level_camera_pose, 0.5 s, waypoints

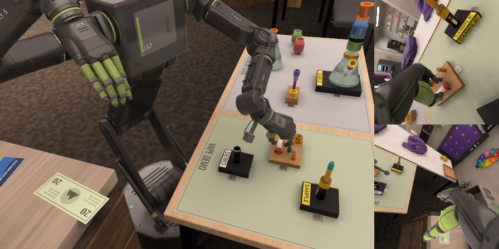R -184 310 525, 0 100 0, 72 0 -70, 96, tips 15 -12 123, 21 106 124, 4 106 125, -13 107 122, -28 104 102. L 269 685 724, 13 93 35, -93 -1 36, 14, tips 15 -26 124, 15 -67 125, 6 -43 75, -10 -40 66, -22 -39 59. Base. Camera 738, -4 63 78, 100 7 0
R454577381500600500572500430096t500500500i500500500m500500500r500500500l500500500 L567671431513593535407499536014t500500500i500500500m500500500r500500500l500500500 B500500500

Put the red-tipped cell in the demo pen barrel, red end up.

L567677431513593535407500535014m500500499l501500499
